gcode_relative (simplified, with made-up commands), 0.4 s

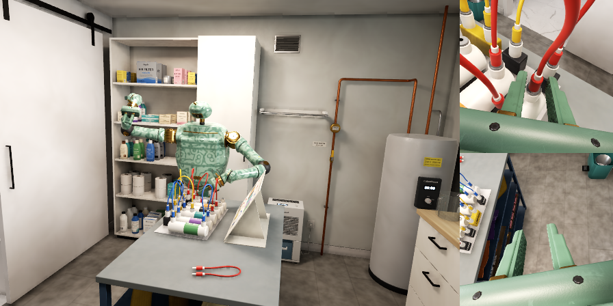R 434 -380 487, 73 13 -67, 24 -97 8, 28. L 496 115 102, 34 -82 -46, -92 -38 0, 25. Base. Camera 2126 578 642, -97 -17 -17, -18 98 4

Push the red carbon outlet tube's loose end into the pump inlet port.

T1 G91 G1 X0.1 Y-0.3 Z-0.1
T2 G91 G1 X-6.8 Y38.6 Z-0.6 A5.1 B3.5 C8.0 S25.4
